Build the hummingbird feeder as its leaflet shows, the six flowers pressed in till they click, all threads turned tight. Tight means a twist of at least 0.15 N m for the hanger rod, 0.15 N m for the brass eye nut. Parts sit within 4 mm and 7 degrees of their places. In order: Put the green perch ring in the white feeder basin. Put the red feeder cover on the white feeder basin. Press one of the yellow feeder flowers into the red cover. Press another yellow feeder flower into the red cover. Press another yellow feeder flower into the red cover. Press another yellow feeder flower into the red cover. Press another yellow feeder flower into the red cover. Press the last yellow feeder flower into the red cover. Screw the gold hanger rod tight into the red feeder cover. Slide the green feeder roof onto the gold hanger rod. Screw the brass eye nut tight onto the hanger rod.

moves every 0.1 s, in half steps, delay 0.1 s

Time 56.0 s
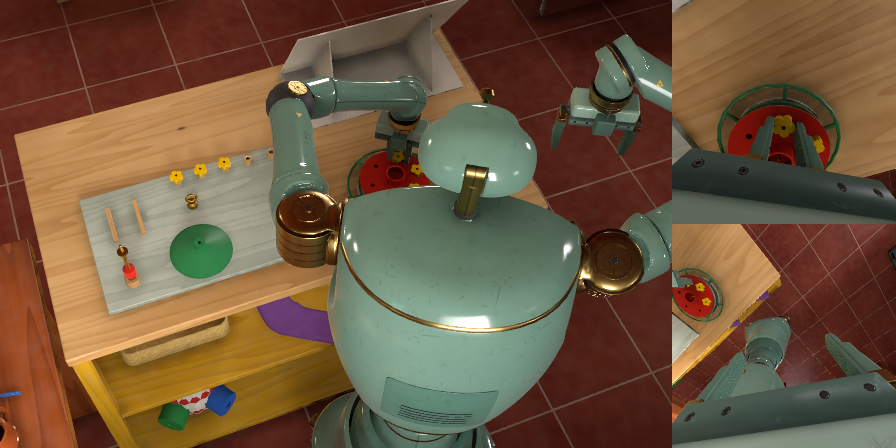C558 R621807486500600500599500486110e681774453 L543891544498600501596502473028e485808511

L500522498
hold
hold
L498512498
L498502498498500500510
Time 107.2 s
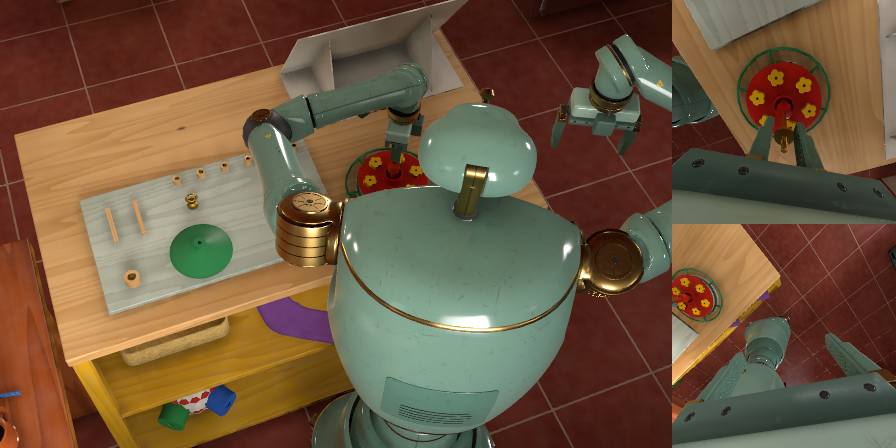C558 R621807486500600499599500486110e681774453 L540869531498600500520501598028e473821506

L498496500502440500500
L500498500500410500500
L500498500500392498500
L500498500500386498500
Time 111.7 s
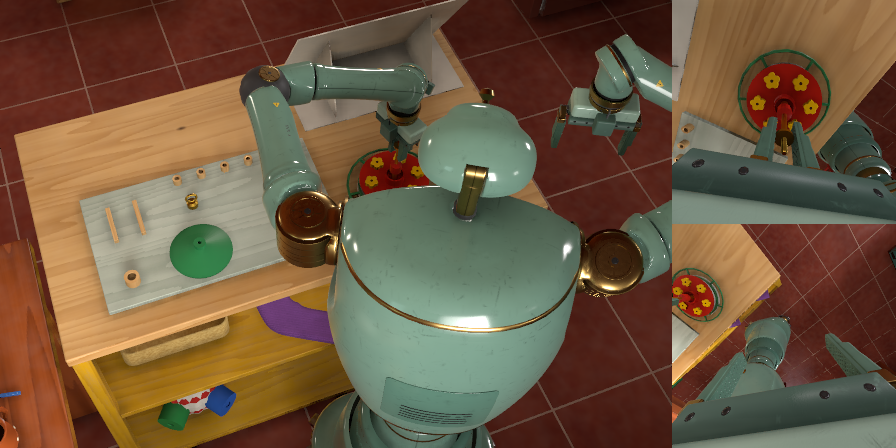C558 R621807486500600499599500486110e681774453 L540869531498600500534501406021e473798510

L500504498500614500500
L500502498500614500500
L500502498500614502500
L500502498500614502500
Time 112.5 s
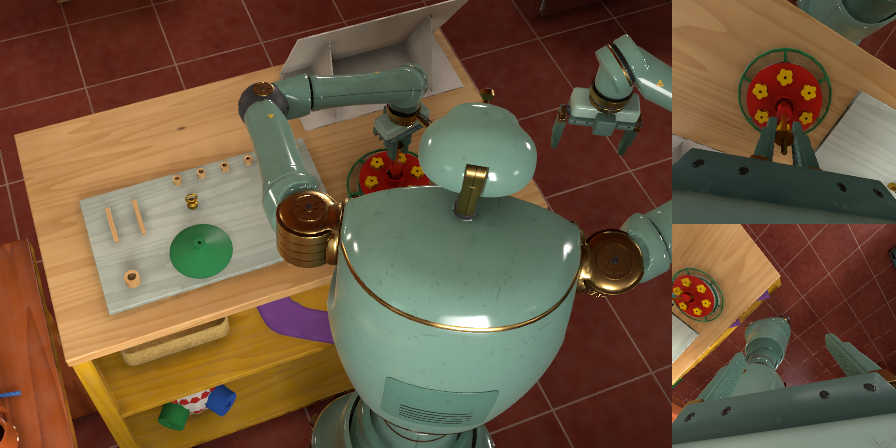C558 R621807486500600499599500486110e681774453 L540869531498600500404498472021e472808509

L498502500500614502500
L498502500500614502500
L498502500500614502500
L498502498500614502500
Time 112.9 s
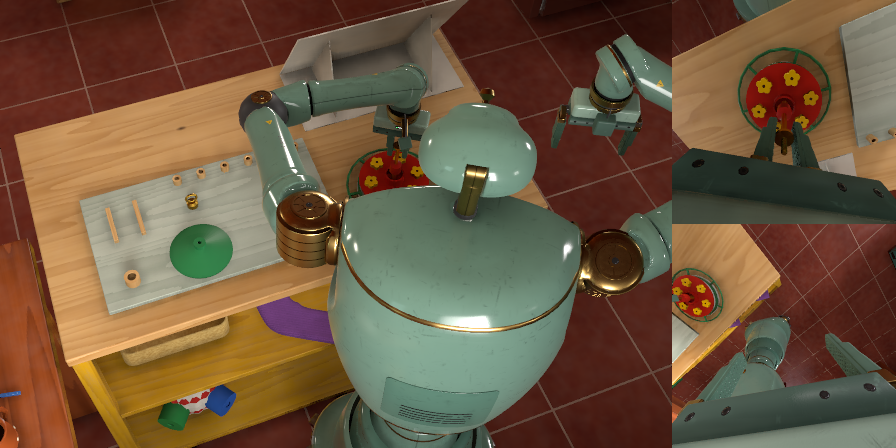C558 R621807486500600499599500486110e681774453 L540869531498600500409498542021e472813508

L498502500500614502500
L500502500500614500500
L500502500500614500500
L500502500500614500500
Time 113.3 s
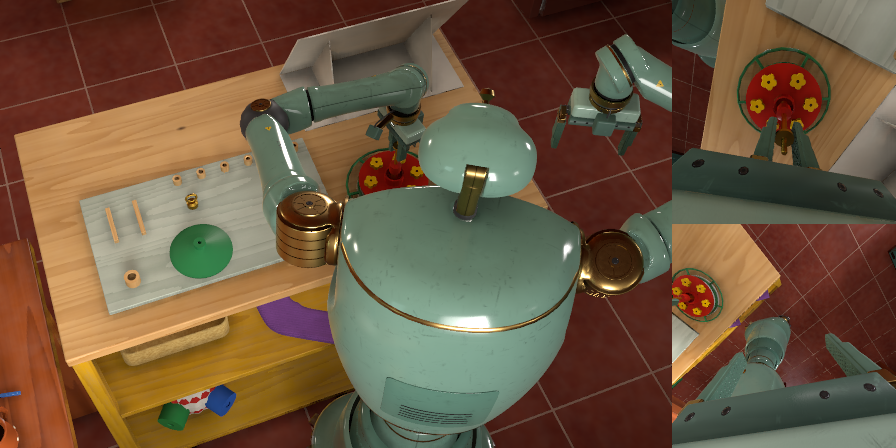C558 R621807486500600500599500486110e681774453 L540870531498600500468500595021e473817507

L498502500500610500500
L498502500500576500500
L498502500502534500500
hold
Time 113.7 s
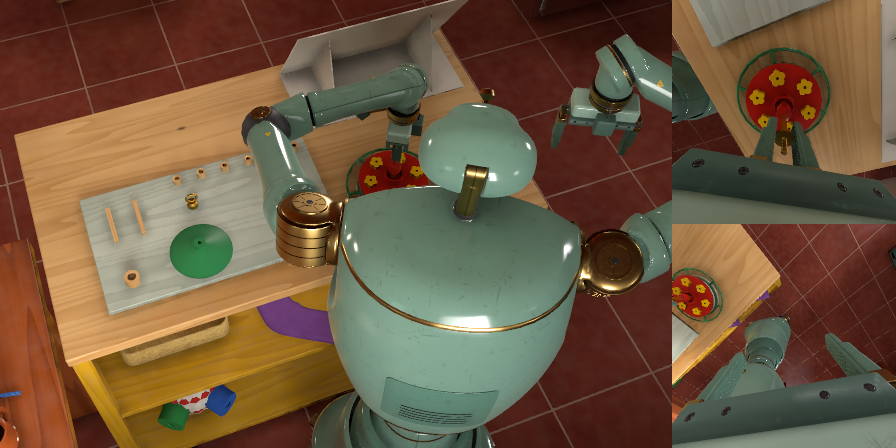C558 R621807486500600499599500486110e681774453 L540870531498600500522500597021e473820506

hold
L500502500500500500510
L500502500500500500507
hold
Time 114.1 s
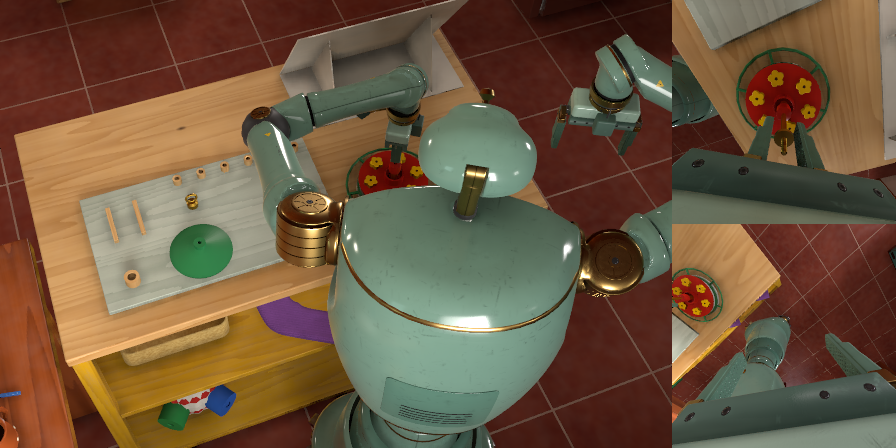C558 R621807486500600499599500486110e681774453 L540870531498600500523501597028e473821506

hold
hold
L500496498500488500500
L500492500500470500500
L500494500500440500500
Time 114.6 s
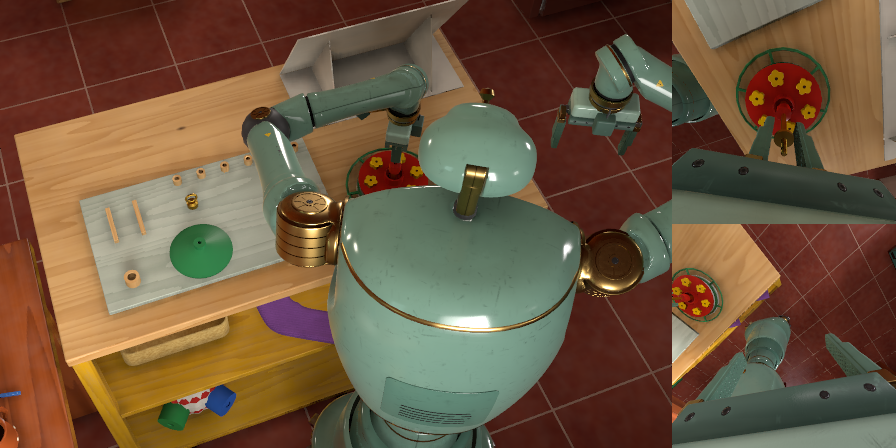C558 R621807486500600499599500486110e681774453 L540870531498600500517500599028e473820506

L498496498500410500500
L498498498500392500500
L500498500500388500500
L500500500500388500500
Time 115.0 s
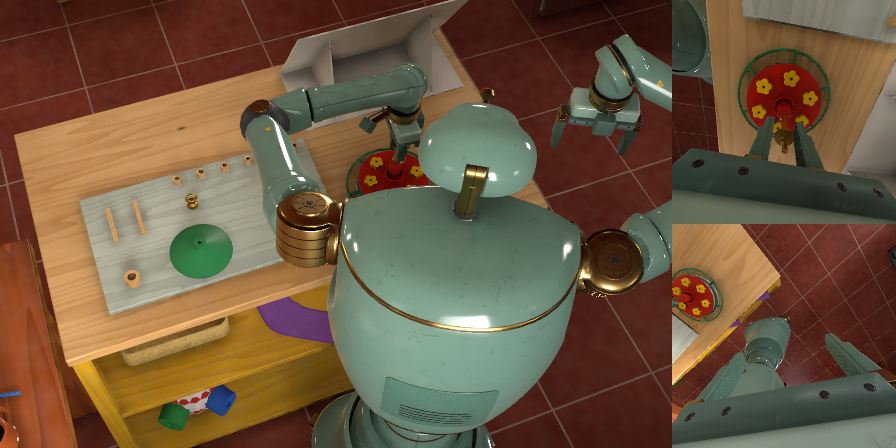C558 R621807486500600499599500486110e681774453 L540869531498600500454499589028e472815507

L500500498500388500500
L500500498500388498500
L500498498502388500500
L500498500500388500500
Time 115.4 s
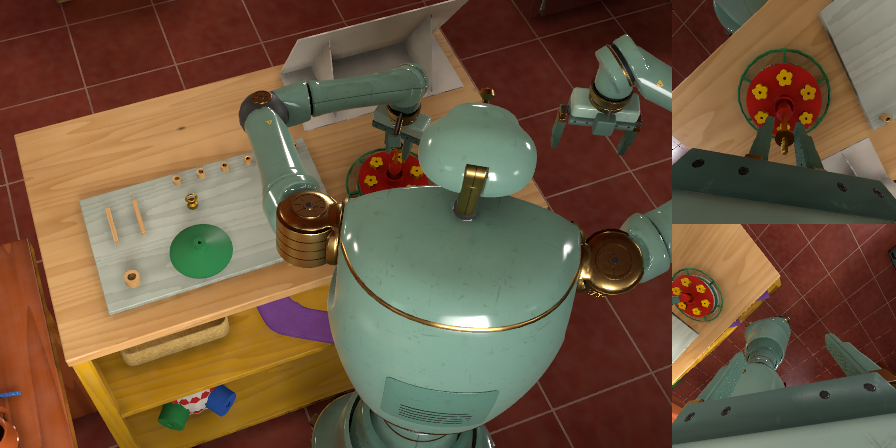C558 R621807486500600499599500486110e681774453 L540869531498600500404498527028e472810508

L502498498500388500500
L500500498500388500500
L500498498500388500500
L500500498500388498500
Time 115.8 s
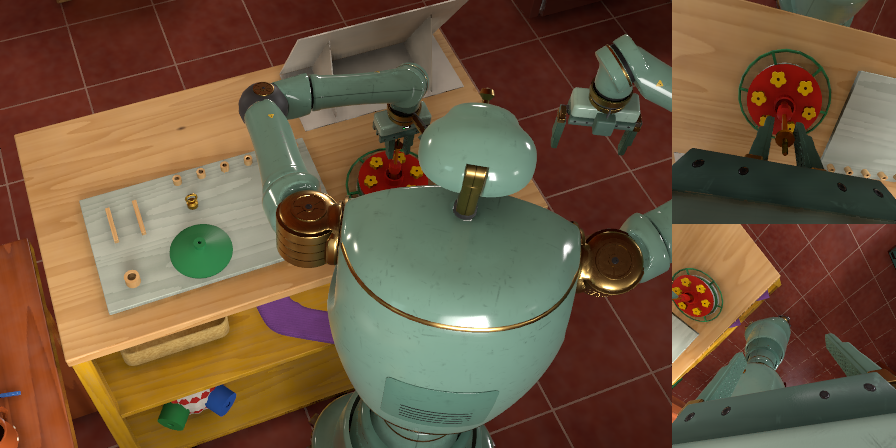C558 R621807486500600499599500486110e681774453 L540869531498600500414498449028e472805509

L500500500500388500500
L500500500500388500500
L500498498500388500500
L500498498500388500500
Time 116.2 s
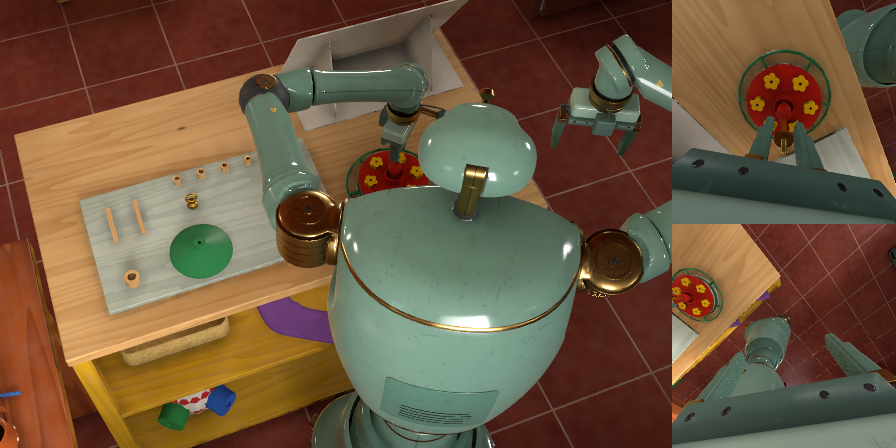C558 R621807486500600499599500486110e681774453 L540869531498600500478500402028e473800510

L500498498500388500500
L500500500500388498500
L500498498500388498500
L498498498500388500500
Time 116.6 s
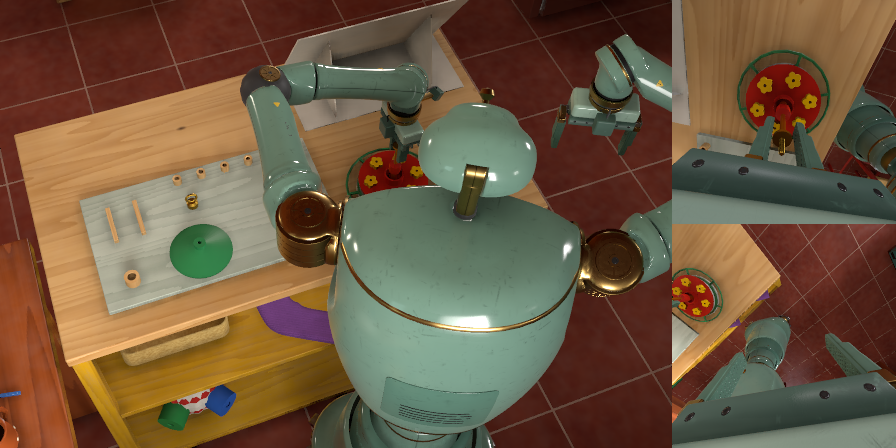C558 R621807486500600499599500486110e681774453 L540869531498600500564501423028e474795510

L500498498500388500500
L500500500500388500500
L500500500500388500500
L500500498500386500500
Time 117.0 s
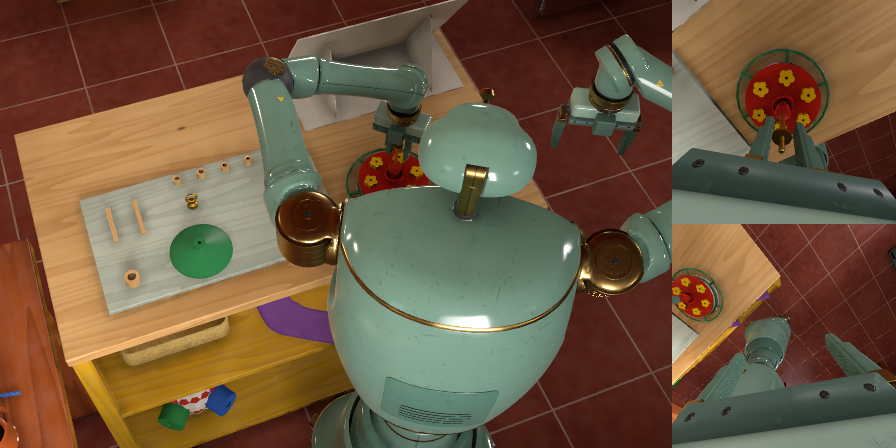C558 R621807486500600499599500486110e681774453 L540869531498600500599502483028e476789511

L500498498500390498500
L500498498500424498500
L498500500500468500500
hold
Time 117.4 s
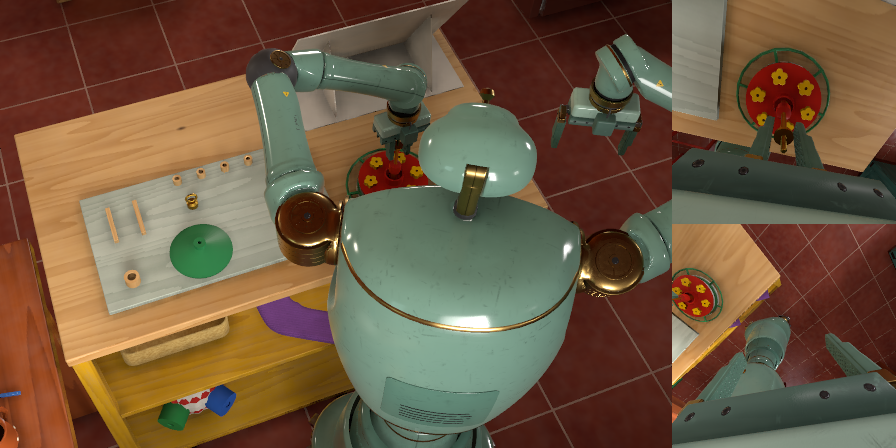C558 R621807486500600499599500486110e681774453 L540869531499600500589501546028e477786511

L500498500500500500472
L500498498
hold
hold
